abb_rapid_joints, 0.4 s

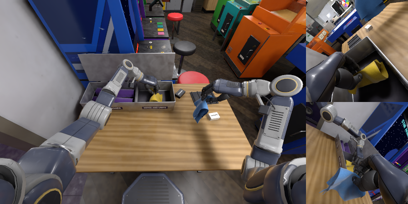R joints 60 40 -33 101 86 -101 -47, 442 -242 233, 17 33 -93, 43 82 37, 0, tips 17 43 122, 20 59 125, 4 57 125, -12 53 122, -27 55 109. L joints -1 64 -26 26 70 -78 -84, 626 -4 80, 1 -19 -98, -2 98 -19, 0, tips 18 -43 122, 21 -59 125, 4 -57 124, -13 -54 122, -28 -56 109. Torso joints 589. Base. Head 0 52. Camera 109 -1 643, 61 0 -79, 0 -100 0
T_ROB_R: MoveAbsJ [59.6,39.7,-32.8,101.0,85.9,-101.2,-47.0], vmax, fine, tool0;
T_ROB_R: g_MoveTo 0.3;
T_ROB_R: Set_thumb [16.5,42.9,122.4];
T_ROB_R: Set_index [20.4,58.9,125.4];
T_ROB_R: Set_middle [3.6,57.5,124.7];
T_ROB_R: Set_ring [-12.4,52.6,122.2];
T_ROB_R: Set_little [-27.5,54.6,109.0];
T_ROB_L: MoveAbsJ [-0.8,63.6,-25.5,25.6,70.3,-78.2,-83.7], vmax, fine, tool0;
T_ROB_L: g_MoveTo 0.0;
T_ROB_L: Set_thumb [18.4,-43.2,121.8];
T_ROB_L: Set_index [21.3,-58.8,125.0];
T_ROB_L: Set_middle [4.1,-56.5,124.0];
T_ROB_L: Set_ring [-12.9,-53.6,122.0];
T_ROB_L: Set_little [-28.1,-55.8,109.4];
Set_torso [589.5];
Set_base [0.0,0.0,0.0];
Set_head [0.0,52.0];

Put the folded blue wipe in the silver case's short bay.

T_ROB_R: g_MoveTo 0.0;
T_ROB_R: Set_thumb [17.8,60.0,114.7];
T_ROB_R: Set_index [20.0,45.7,120.4];
T_ROB_R: Set_middle [4.3,52.2,122.8];
T_ROB_R: Set_ring [-12.3,52.2,122.1];
T_ROB_R: Set_little [-27.3,55.1,109.0];
T_ROB_L: MoveAbsJ [-0.5,63.6,-25.7,24.3,69.9,-78.1,-84.8], vmax, fine, tool0;
T_ROB_L: Set_thumb [17.6,-58.3,115.0];
T_ROB_L: Set_index [20.4,-46.0,120.0];
T_ROB_L: Set_middle [4.3,-53.7,122.7];
T_ROB_L: Set_ring [-12.9,-54.2,121.9];
T_ROB_L: Set_little [-28.0,-55.7,109.4];
Set_base [-0.1,-0.2,0.0];
